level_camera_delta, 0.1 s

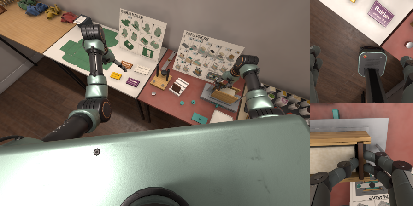R 449 693 423, -4 100 2, -90 -5 43, 7, tips 0 -13 144, 12 11 146, -12 10 147. L -253 567 451, 0 100 0, 99 0 11, 126, tips 0 75 145, 12 -74 147, -12 -74 147. Base. Camera 832, 0 92 39, 100 0 0

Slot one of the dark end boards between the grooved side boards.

R500500500500500500501t500500500i500500500m500501499 L500500500 B500500500
